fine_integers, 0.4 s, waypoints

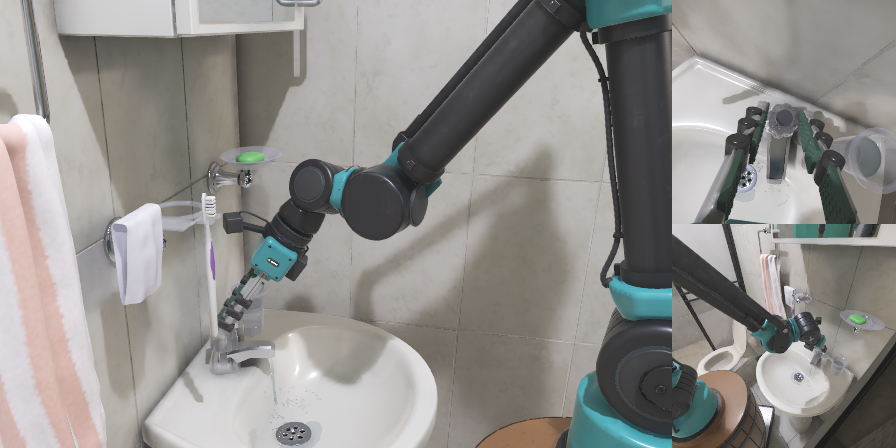R 699 275 854, 31 48 -82, 84 -55 0, 35. Camera -57 587 1288, 78 -53 -33, -56 -83 1
69852,27543,85427,-24197,-13109,-7618,3540

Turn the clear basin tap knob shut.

69857,27548,85393,-25342,-11479,-7968,2600
